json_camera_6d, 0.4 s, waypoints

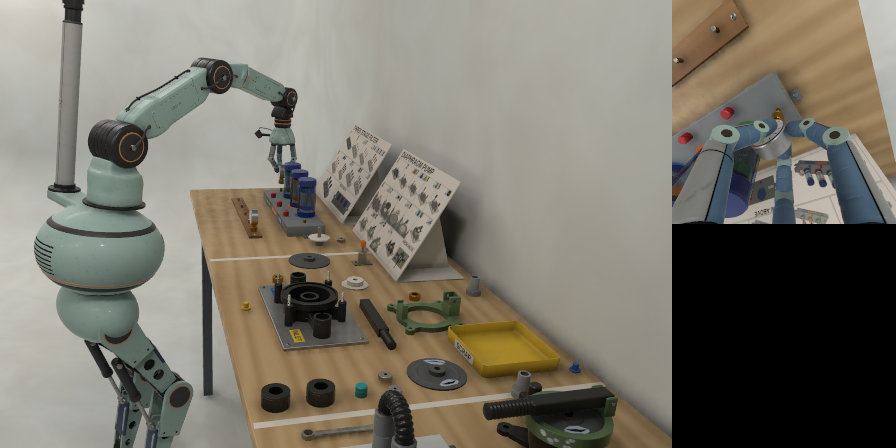R -196 -199 2343, -6 95 29, 70 -17 69, 14, tips 0 -18 146, 10 6 144, -14 8 146. Base. Camera 641, 5 -95 -30
{"arm": {"position": [-0.196, -0.199, 2.343], "rotation": [-0.710, -0.246, 0.659, 0.701, -0.172, 0.692], "gripper": 0.014, "thumb": [0.000, -0.018, 0.146], "index": [0.010, 0.006, 0.144], "middle": [-0.014, 0.008, 0.146]}, "base": [0.000, 0.000, 0.000]}

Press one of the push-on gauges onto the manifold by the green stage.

{"arm": {"position": [-0.196, -0.190, 2.346], "rotation": [-0.710, -0.244, 0.660, 0.702, -0.177, 0.690], "gripper": 0.000, "thumb": [0.000, 0.004, 0.134], "index": [-0.006, -0.003, 0.134], "middle": [0.009, -0.013, 0.127]}, "base": [0.000, 0.000, 0.000]}
